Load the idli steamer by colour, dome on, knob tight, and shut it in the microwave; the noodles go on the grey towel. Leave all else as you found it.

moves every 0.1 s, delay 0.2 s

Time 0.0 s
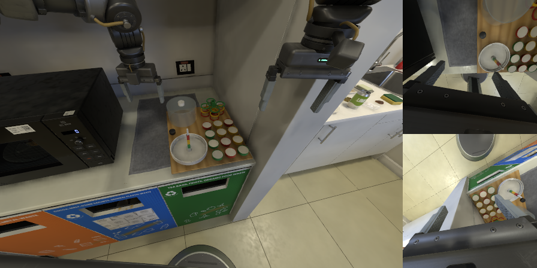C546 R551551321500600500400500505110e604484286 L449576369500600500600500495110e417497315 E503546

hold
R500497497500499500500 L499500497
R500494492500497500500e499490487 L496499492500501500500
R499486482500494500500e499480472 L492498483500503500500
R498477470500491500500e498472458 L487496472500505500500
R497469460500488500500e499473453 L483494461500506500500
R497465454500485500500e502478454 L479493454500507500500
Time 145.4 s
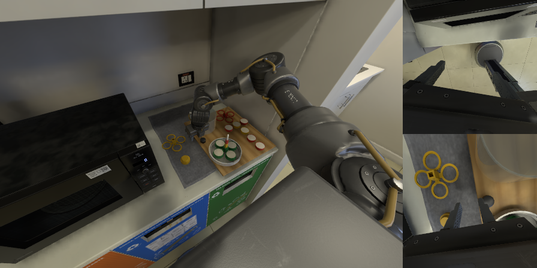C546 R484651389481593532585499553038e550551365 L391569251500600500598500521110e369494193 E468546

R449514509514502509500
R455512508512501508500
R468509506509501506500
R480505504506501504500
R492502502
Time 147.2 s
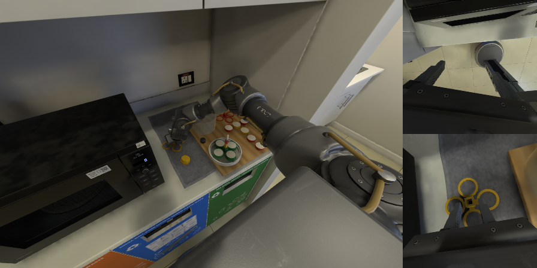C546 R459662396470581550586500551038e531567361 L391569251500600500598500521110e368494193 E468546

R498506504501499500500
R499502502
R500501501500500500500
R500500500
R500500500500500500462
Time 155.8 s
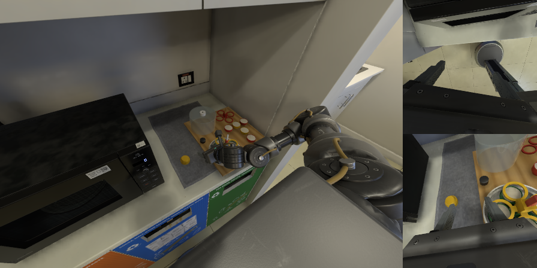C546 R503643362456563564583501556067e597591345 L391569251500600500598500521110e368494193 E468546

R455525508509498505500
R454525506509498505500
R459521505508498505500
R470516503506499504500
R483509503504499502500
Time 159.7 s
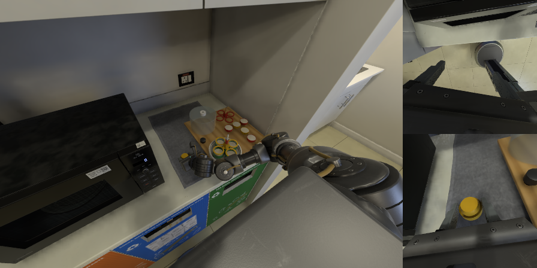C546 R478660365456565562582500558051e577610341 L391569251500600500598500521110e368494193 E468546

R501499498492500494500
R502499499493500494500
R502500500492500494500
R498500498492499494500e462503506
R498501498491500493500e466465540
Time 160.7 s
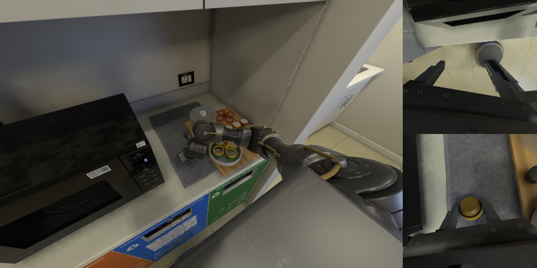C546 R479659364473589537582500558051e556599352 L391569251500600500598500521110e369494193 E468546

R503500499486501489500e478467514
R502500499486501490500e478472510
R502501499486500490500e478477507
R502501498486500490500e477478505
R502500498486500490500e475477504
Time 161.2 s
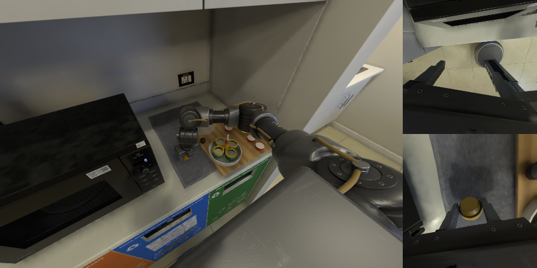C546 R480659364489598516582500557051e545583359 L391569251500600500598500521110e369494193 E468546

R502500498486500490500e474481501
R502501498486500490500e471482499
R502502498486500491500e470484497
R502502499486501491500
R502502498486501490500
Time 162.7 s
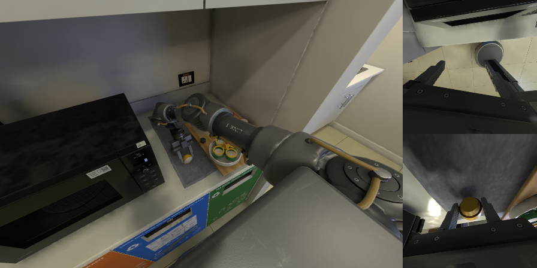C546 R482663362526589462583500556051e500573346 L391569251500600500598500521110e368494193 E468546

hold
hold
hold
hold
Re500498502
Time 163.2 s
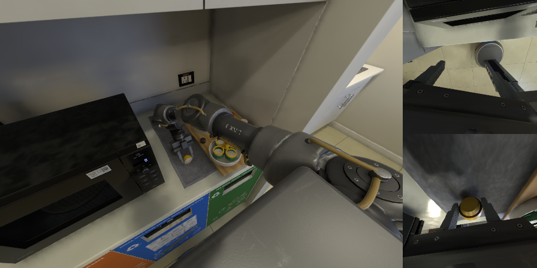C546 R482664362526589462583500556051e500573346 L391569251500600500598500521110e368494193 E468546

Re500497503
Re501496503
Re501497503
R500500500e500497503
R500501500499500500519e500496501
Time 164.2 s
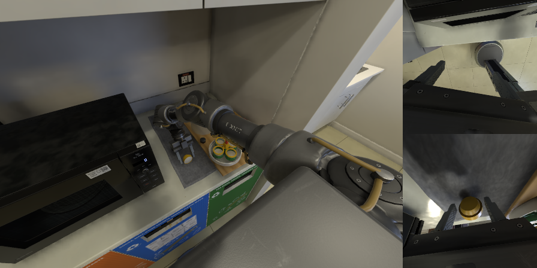C546 R482664362526589462583500556070e501570347 L391569251500600500598500521110e369494193 E468546

hold
R501500500502500501500
R501500499504500502500
R502499500507500504500
R501498500510500507500
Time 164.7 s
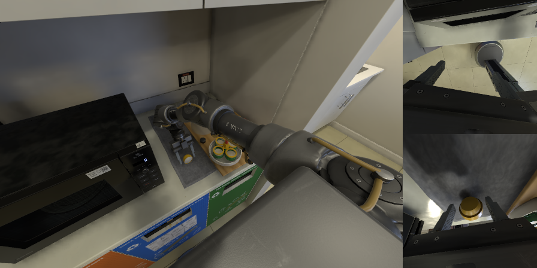C546 R483664362525589463583500556070e504569349 L391569251500600500598500521110e369494193 E468546

R500496501513500509500
R499496501514500510500
R499497500515500511500
R499497499515500511500
R500498499515500510500
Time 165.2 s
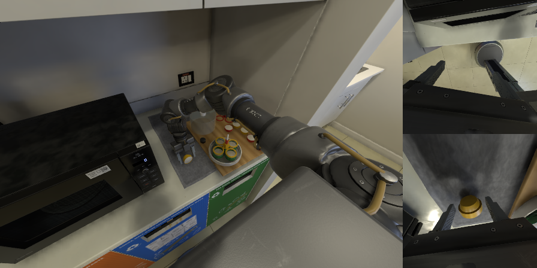C546 R482663362511598485583499556070e525562360 L391569251500600500598500521110e368494193 E468546

R500499499514500510500e524495506
R501499500514500510500
R501499499515500510500
R501500499515500510500
R501499499514500510500
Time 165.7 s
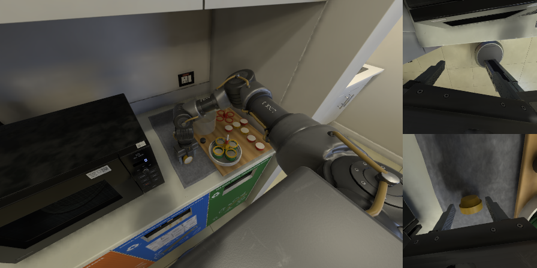C546 R482662362493599511583499556070e538561363 L391569251500600500598500521110e368494193 E468546

R500499499514500510500
R500500499515500511500
R501500499515500511500
R501500500515500510500
R500500500515499510500e510513499
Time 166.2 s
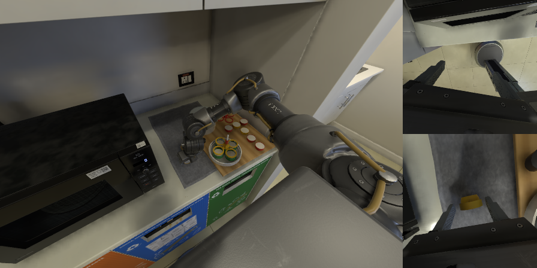C546 R483662361477591534583500556070e546566364 L391569251500600500598500521110e368494193 E468546

R500501499515499510500
R500500499514500510500
R500501499514500510500e509511498
R500502498512500509500
R501500500510500507500e477489501
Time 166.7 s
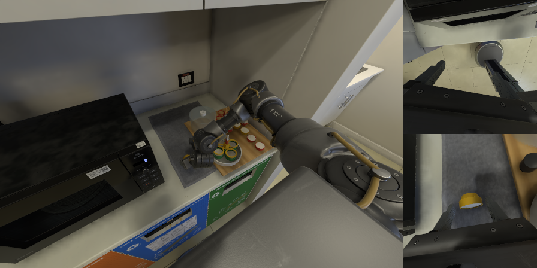C546 R482662361463575555583500556070e551572363 L391569251500600500598500521110e369494193 E468546

R500499501507500505500e482497499
R499498502505500503500e500510497
Re516521496
R500499501e520520496
Re522523494
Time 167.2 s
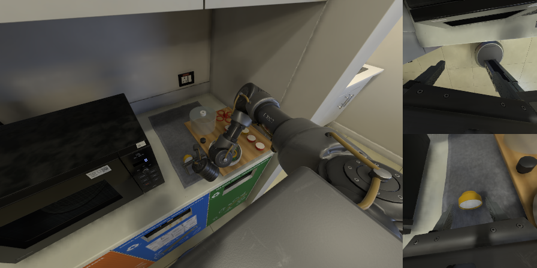C546 R483663361457564564583499556070e550576362 L391569251500600500598500521110e369494193 E468546

Re523523493
Re524524491
Re523525489
Re522526487
Re522526485
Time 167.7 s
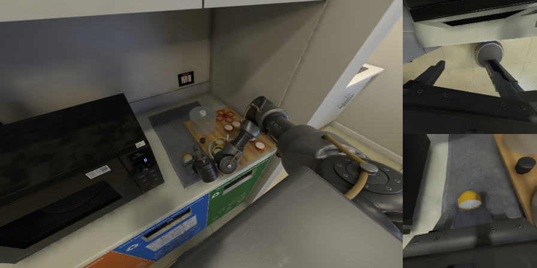C546 R483662361457563564583500556070e562587358 L391569251500600500598500521110e369494193 E468546

Re521526484
Re519527482
Re518527481
Re516527479
Re515526478
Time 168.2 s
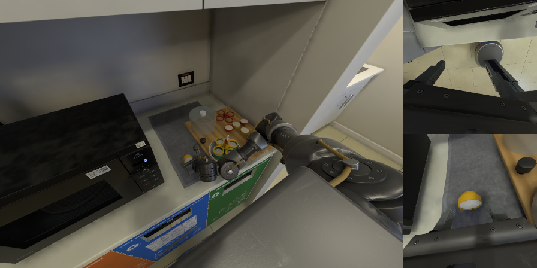C546 R483662361457563564583500556070e572601349 L391569251500600500598500521110e368494193 E468546

Re514526476
Re511526475
R499501500505500504500e501526478
R499501500510500507500
R502502499511501507500
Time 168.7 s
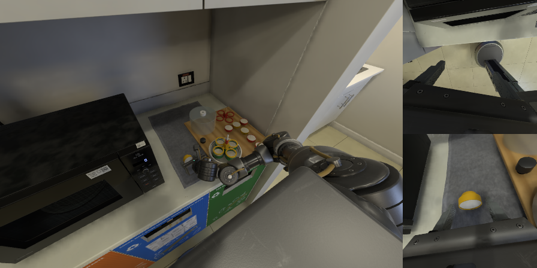C546 R482662361455561565583500556070e577613339 L391569251500600500598500521110e368494193 E468546

R501499501509501506500
R500500499505500503500
R500501500503500501500
hold
R500500500
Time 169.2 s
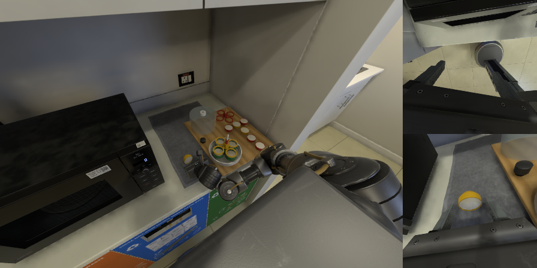C546 R483662361451549572583500556070e576620333 L391569251500600500598500521110e368494193 E468546

hold
hold
hold
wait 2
R500500501
hold
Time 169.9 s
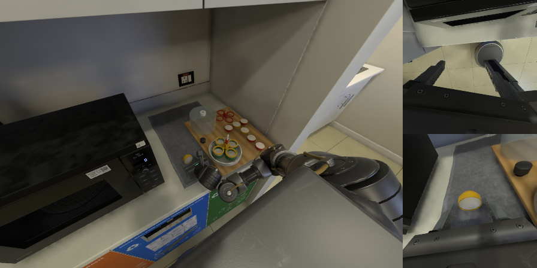C546 R483662361451549573583500556070e576620333 L391569251500600500598500521110e368494193 E468546

R500499502
hold
R501499502
hold
R500500500500500501475
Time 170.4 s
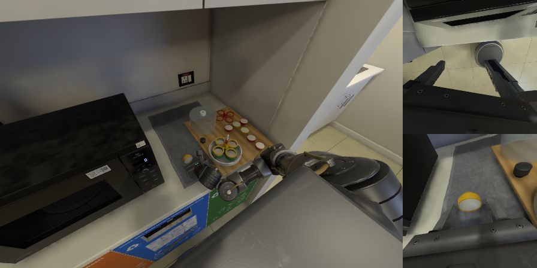C546 R483662361451549573583500556070e576619333 L391569251500600500598500521110e368494193 E468546

hold
hold
hold
hold
hold
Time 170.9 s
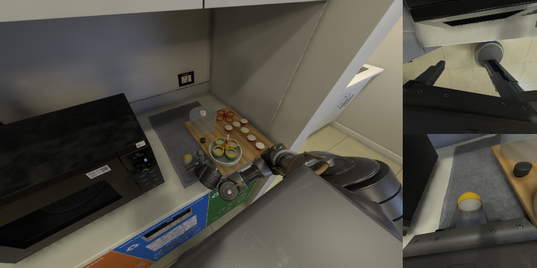C546 R483662361451548573583500556051e576619333 L391569251500600500598500521110e368494193 E468546

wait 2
R500498500
R500497500499500499500
R500495501497499498500
R499495502495499497500
R498495502492498495500
R497496502490497493500
R498497502491497493500
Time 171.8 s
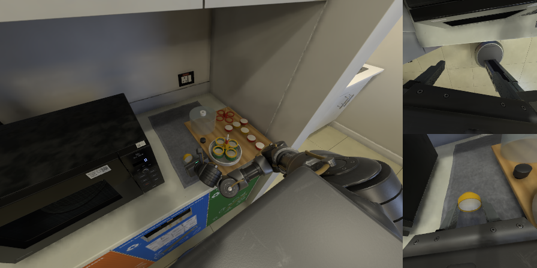C546 R483660362452553570582501557051e577615337 L391569251500600500598500521110e368494193 E468546

R500497501492498494500
R499498499493498495500
R500498500493498495500
R499499500493498495500e493506497
R501500501492499494500
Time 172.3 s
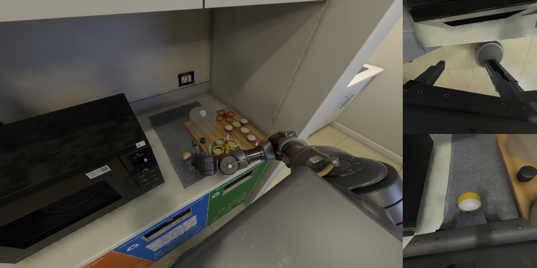C546 R481659363456568559580500560051e582609341 L391569251500600500598500521110e368494193 E468546

R501501501492499494500e477505504
R502501501491499493500
R501500501490499491500e463490517
R501500500488499489500e460480523
R500500500487500488500e462468529
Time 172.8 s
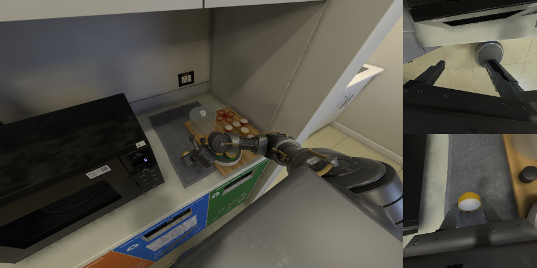C546 R482658363461578549579501561051e571610344 L391569251500600500598500521110e368494193 E468546

R501500499486500488500e467458530
R501499499486500488500e471455528
R502499499486501489500e475458522
R502499498486501489500e476465516
R502499497486501490500e477468512
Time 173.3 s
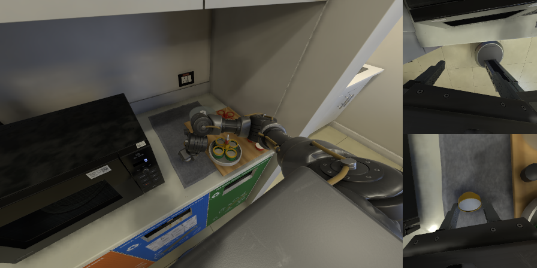C546 R482658363479594527579500561051e555591357 L391569251500600500598500521110e369494193 E468546

R502500497486501490500e477475508
R502500497487502490500e476477506
R502500496487502490500e475479504
R502500497487502490500e475481502
R502501497486502490500e473482500
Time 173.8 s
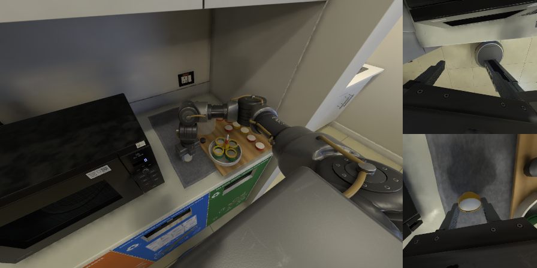C546 R483658362495600506581500559051e543578361 L391569251500600500598500521110e368494193 E468546

R502502497487502490500e471485498
R502502497487501490500
R502503496486501491500
R502504496486502491500
R502503498487502491500
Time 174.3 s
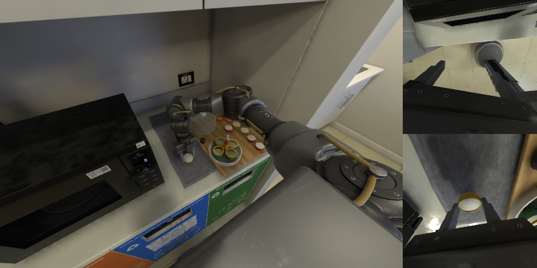C546 R484659360514597479583500556051e528571359 L391569251500600500598500521110e368494193 E468546

R501503498489501492500
R500503498491501494500
R500505498494501496500
R500505500497500497500e480502488
R501505500e489500494
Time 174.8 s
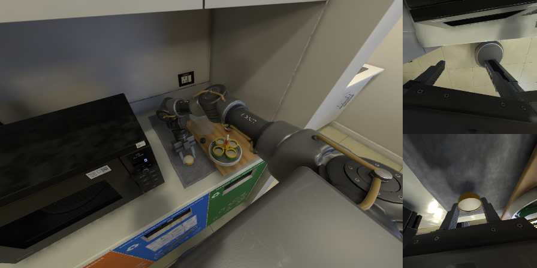C546 R485661359524589462584500554051e509570352 L391569251500600500598500521110e369494193 E468546

R501505500e497499497
Re501499499
R500503499500500500515
R500501500
hold
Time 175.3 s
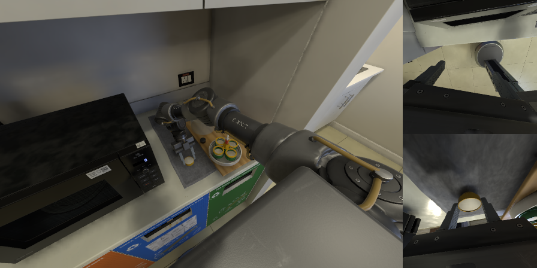C546 R485663359526588461584499555051e506570350 L391569251500600500598500521110e368494193 E468546

hold
hold
hold
hold
hold
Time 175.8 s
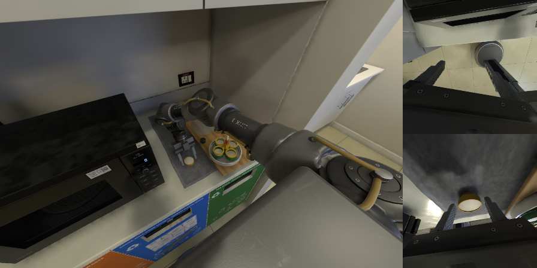C546 R485664359526588461584499555066e506571350 L391569251500600500598500521110e368494193 E468546

R500500500501500501497
R500501500503500503500e517490512
R501501501507500505500
R501500501509500506500
R501500500512500508500
R500501500513500509500
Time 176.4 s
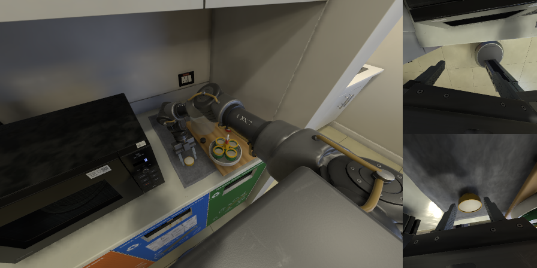C546 R485664359522592467584499555063e516566356 L391569251500600500598500521110e369494193 E468546

R499501501513501509500
R499500501511500508500
R500500500508500506500
R500500500505500503500
hold
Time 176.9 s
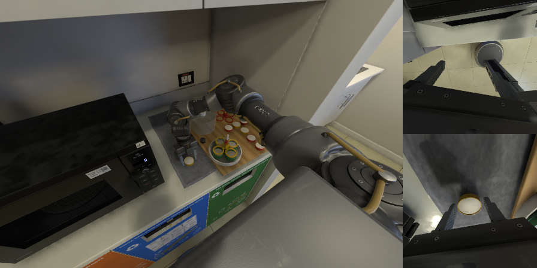C546 R485664360509599487584500555063e531564361 L391569251500600500598500521110e368494193 E468546

hold
hold
hold
R500500499500500501500
hold
hold
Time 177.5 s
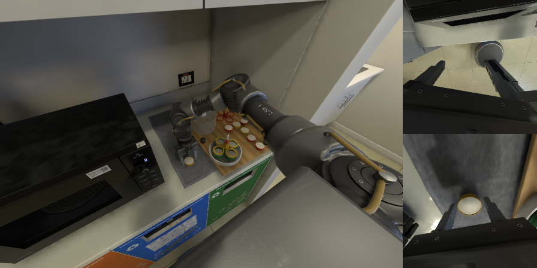C546 R485664359506599490584500554063e532564362 L391569251500600500598500521110e369494193 E468546

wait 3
R501500500
R501500500500500499500
R501500500
hold
R501500500
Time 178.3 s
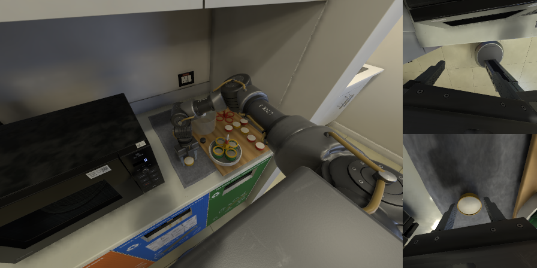C546 R485664359507599490584500554063e532564362 L391569251500600500598500521110e368494193 E468546

R501500499500500500485
hold
hold
hold
hold
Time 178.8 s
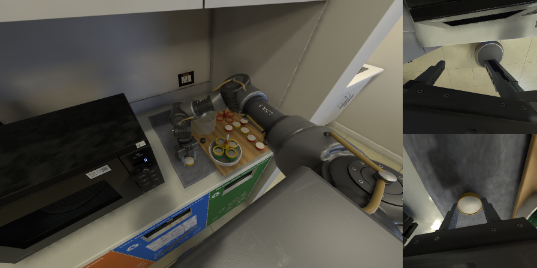C546 R485664359507599490584500554051e532564362 L391569251500600500598500521110e369494193 E468546

hold
R500495500
R500490500e501490501
R500480501
R502472501
R507466503
R514465507
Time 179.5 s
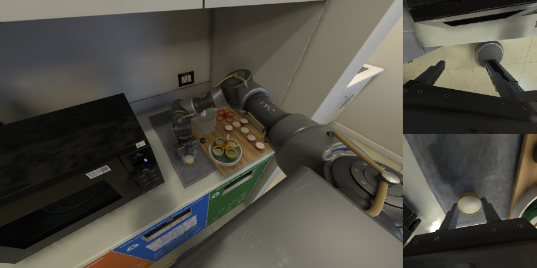C546 R485657359507599490584500554051e533558362 L391569251500600500598500521110e369494193 E468546

R525469514500501500500
R535475519e533471504
R544483523499502500500e536475502
R548490525
R550496526500502500500
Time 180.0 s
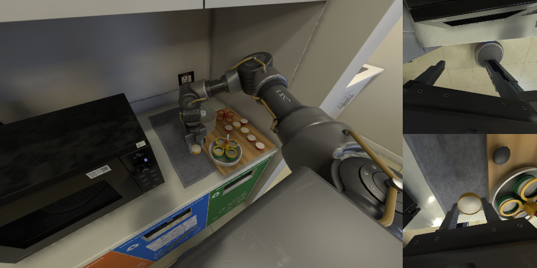C546 R499643367506599490585500553051e548546364 L391569251500600500598500521110e368494193 E468546

R549499527
R546500525500502499500
R541500522
R529499516
R519499510501501500500
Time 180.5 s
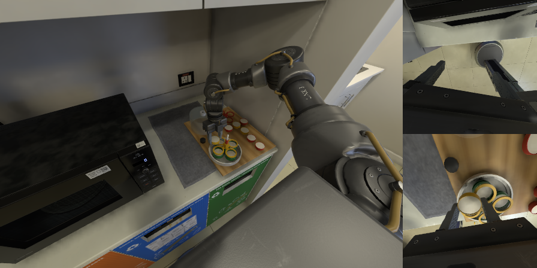C546 R523642379507599489586500550051e566545363 L391569251500600500598500521110e368494193 E468546

R508500504
R503500501
hold
hold
hold
hold
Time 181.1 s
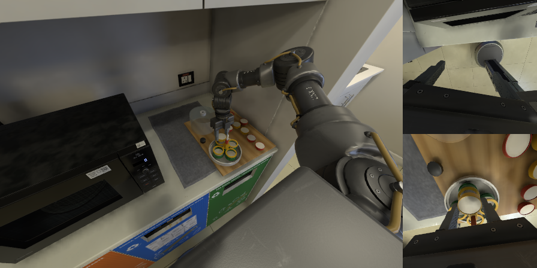C546 R528642382506599490587500550051e570545363 L391569251500600500598500521110e368494193 E468546

hold
R499501499
R499503499
R499507499
R500509500
R500509500
R500507500
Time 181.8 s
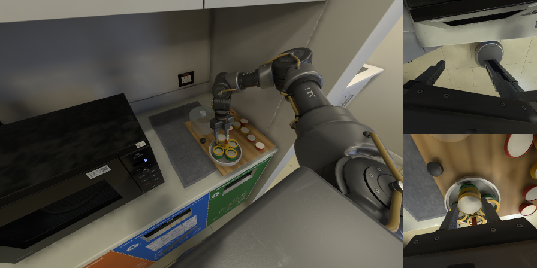C546 R528645382507599490587500550051e570546363 L391569251500600500598500521110e368494193 E468546

R500506500
R500504499
R500503499
hold
R500501500
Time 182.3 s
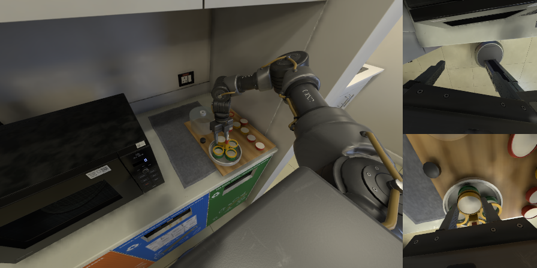C546 R527647382506599490587500550051e569548363 L391569251500600500598500521110e368494193 E468546

hold
hold
R500500500
hold
hold
R500500500500500500511
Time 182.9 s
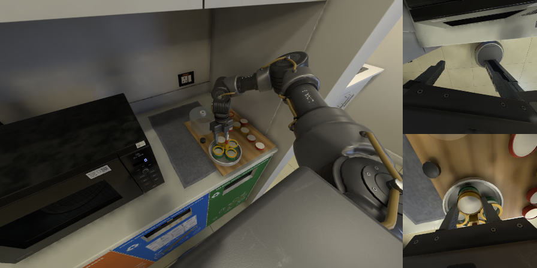C546 R527648382506599490587500550051e569548363 L391569251500600500598500521110e368494193 E468546

hold
hold
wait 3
R500496500
R501492501e500491499
R502485506501500501500e503488499
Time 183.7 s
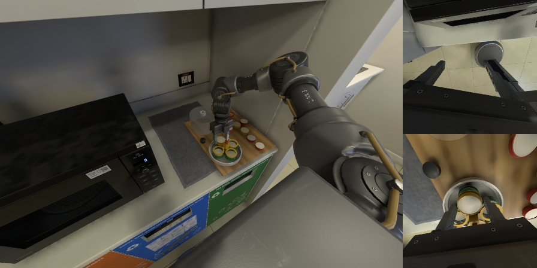C546 R528647382507599490587500550062e569548363 L391569251500600500598500521110e368494193 E468546

R505481512502500502500
R512481518505500503500
R522489521506500503500
R531496524508500504500
R539505525508500505500
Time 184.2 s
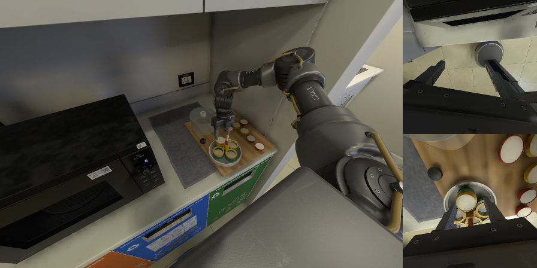C546 R532641389503600495587500550062e576544362 L391570251500600500598500521110e368495193 E468546

R543512525509500505500
R543515526509500505500
R542517527509500505500e536519485
R541516527509500505500e531518485
R538515524508500504500e525514487
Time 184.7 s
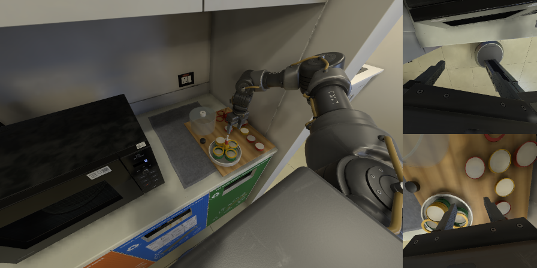C546 R553646402494599510587500550062e594549355 L391569251500600500598500521110e368495193 E468546

R532512522507500504500e518508491
R524510515505500503500
R515505509504500502500
R506502504
hold
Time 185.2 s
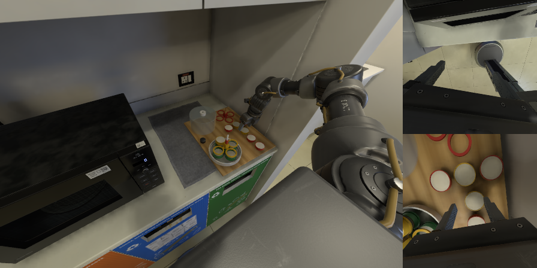C546 R567651411488597520587500550062e603553351 L391569251500600500598500521110e368494193 E468546

hold
hold
hold
R500500500
hold
hold
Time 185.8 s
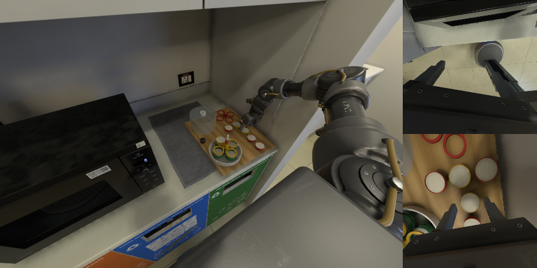C546 R568651412488597521587500550062e603553350 L391569251500600500598500521110e368494193 E468546

R500503500
R500507500
R500511500
R500514499
R500513499
R500509500
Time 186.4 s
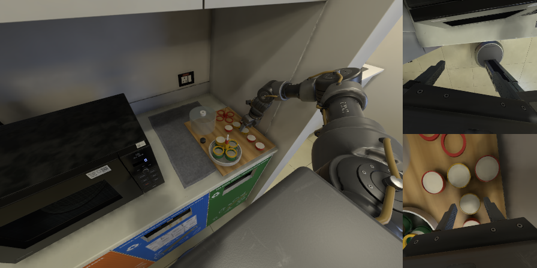C546 R568655412488597521587500550062e602555351 L391569251500600500598500521110e368494193 E468546

R500504500
R500501500
hold
R500500500500500500486
hold
hold
